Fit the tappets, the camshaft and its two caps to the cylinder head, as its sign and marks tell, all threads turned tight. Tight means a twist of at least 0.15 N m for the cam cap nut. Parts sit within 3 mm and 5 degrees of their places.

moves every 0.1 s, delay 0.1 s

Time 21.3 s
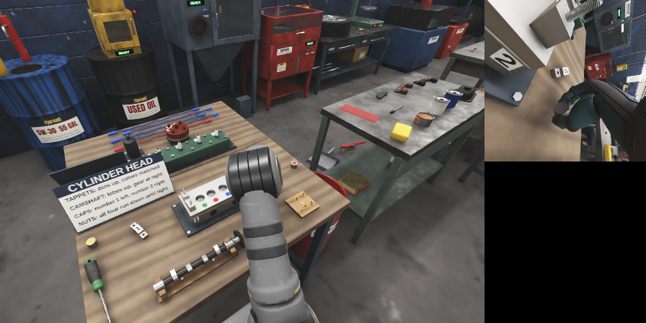C541 R531663410542590509482499598021t513523604i520556605m505558605e506568323

R500505494503496481500
R500506494502497486500
hold
R500503498
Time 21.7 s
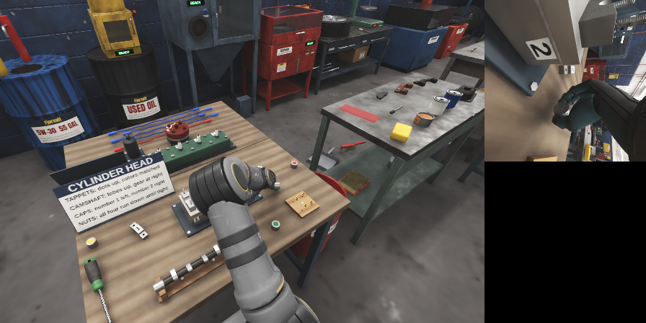C541 R532664408558580514477500597021t513523604i520556605m505558605e490574322

Rt501518494i499493498
hold
hold
hold
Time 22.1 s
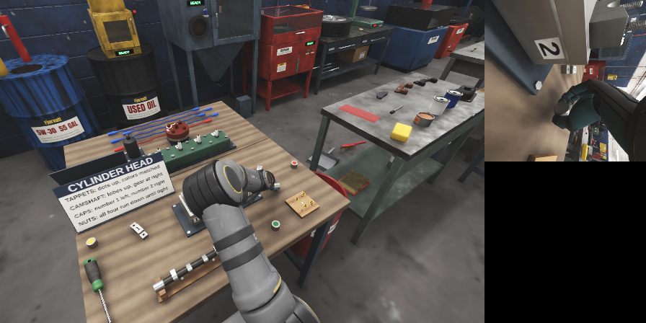C541 R532665407560579514477500597021t513523604i520556605m505558605e488576321

R501502500
R501503499
R501505499
R501505499
hold
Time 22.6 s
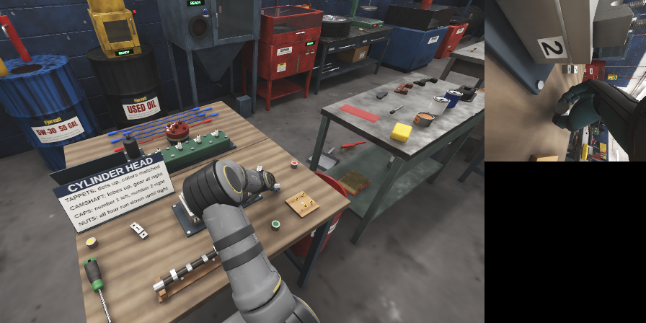C541 R532666407560579514477501597021t513523604i520556605m505558605e488576322

hold
hold
hold
R500500500t500509497i500496499m500495498
Rt501500500i500499500m500499500
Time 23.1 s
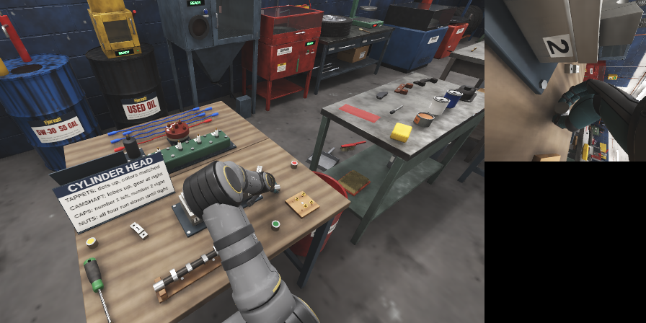C541 R532667407560579514477500597021t513523604i520556605m505558605e488577322

Rt500499500i500501500m500501500
Rt500499500i500502500m500502500
Rt500499500i500503500m500503500
Rt500498500i500503500m500503500
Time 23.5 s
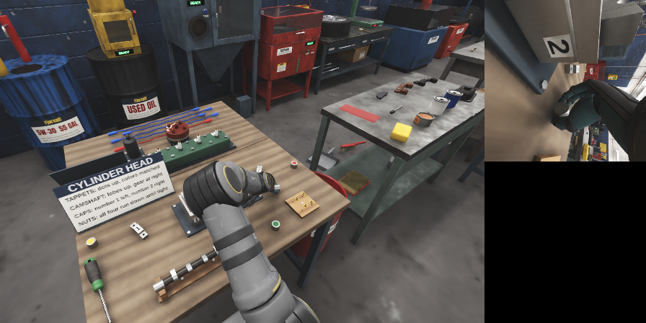C541 R532667407560579514477500597026t514521604i520558605m506560605e488577322

Rt499491500i500508500m500508500
Ri500508500m500506500
Rm500505500
Rt500496500
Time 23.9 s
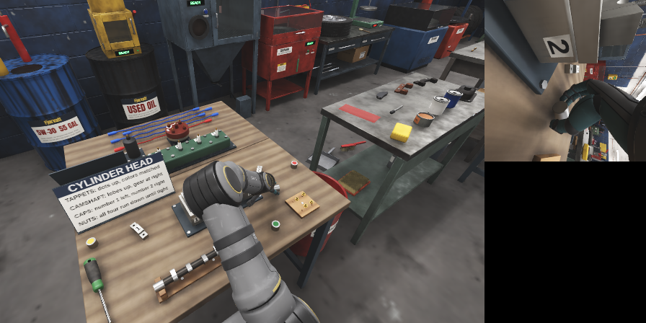C541 R532667407560579514477500597040t513514604i520566605m506567605e487577322

hold
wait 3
R501499500498501508500
R502498500497501515500
R504495501495500521500
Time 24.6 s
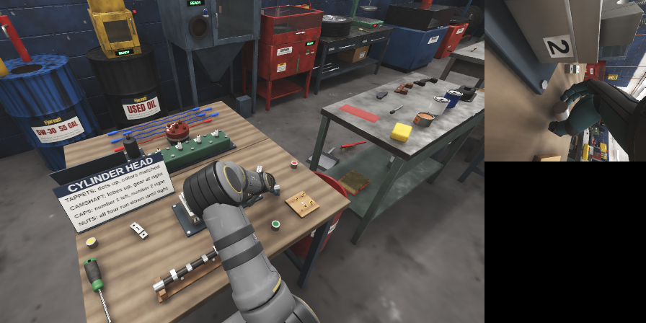C541 R532667407559580514477501597044t513511604i520567605m506568605e489576322

R504494501495500524500
R504492502494499525500
R505491503495500525500
R505490503495500525500
